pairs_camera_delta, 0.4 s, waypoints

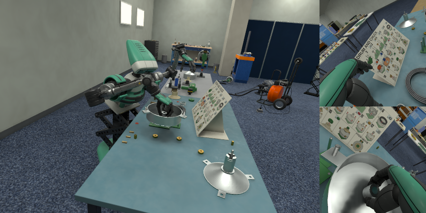R 25 46 1082, -8 93 36, 100 9 -1, 22, tips 15 28 124, 23 66 126, 5 64 125, -10 42 56, -22 41 51. L 223 -297 1568, -6 98 21, -69 -19 70, 96, tips 15 12 123, 21 -106 124, 4 -106 125, -13 -107 122, -28 -104 102. Base. Camera 598, 8 -93 -37

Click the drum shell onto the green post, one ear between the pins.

R: position x=+0 y=-63 z=+131 rotation rx=+1.9 ry=-16.0 rz=-6.7 grip=-15 thumb thumb_x=+3 thumb_y=+31 thumb_z=-13 index index_x=-3 index_y=-19 index_z=-7 middle middle_x=+1 middle_y=-13 middle_z=-6 ring ring_x=+0 ring_y=+0 ring_z=+0 little little_x=+1 little_y=-1 little_z=+1 | L: position x=-1 y=-1 z=+1 rotation rx=-0.1 ry=+0.0 rz=-0.1 | base forward=+0 left=+0 turn_left=+0.0
